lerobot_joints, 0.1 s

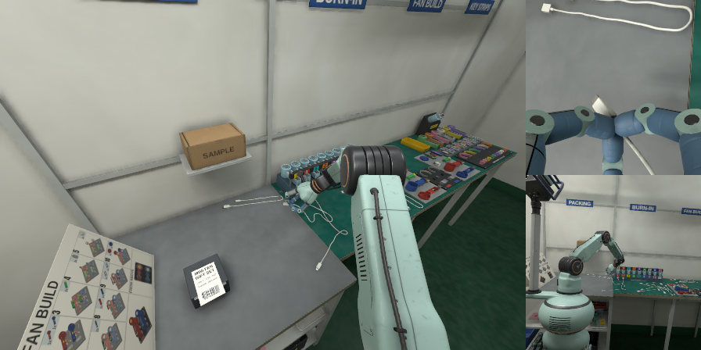R joints 36 48 78 55 56 49, 571 -240 89, 43 46 -78, -37 -70 -61, 0, tips 0 -7 131, 8 4 132, -8 4 132. Torso joints 266. Base. Camera 50 169 731, 71 -38 -59, -47 -88 0
{"j1.pos": 35.9, "j2.pos": 48.3, "j3.pos": 78.0, "j4.pos": 55.4, "j5.pos": 56.4, "j6.pos": 49.4, "grip.pos": 0, "thumb_x.pos": 0.0, "thumb_y.pos": -6.5, "thumb_z.pos": 130.6, "index_x.pos": 8.3, "index_y.pos": 4.3, "index_z.pos": 131.8, "middle_x.pos": -7.6, "middle_y.pos": 3.8, "middle_z.pos": 132.1, "t1.pos": 266.3, "forward.pos": 0.0, "left.pos": 0.0, "turn_left.pos": 0.0}

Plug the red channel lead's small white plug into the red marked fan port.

{"j1.pos": 38.6, "j2.pos": 48.2, "j3.pos": 79.6, "j4.pos": 65.3, "j5.pos": 50.5, "j6.pos": 52.0, "grip.pos": 0, "thumb_x.pos": 0.0, "thumb_y.pos": -2.5, "thumb_z.pos": 127.7, "index_x.pos": 0.3, "index_y.pos": 0.3, "index_z.pos": 125.6, "middle_x.pos": 0.8, "middle_y.pos": -0.3, "middle_z.pos": 125.7, "t1.pos": 266.3, "forward.pos": 0.2, "left.pos": 0.0, "turn_left.pos": 0.0}
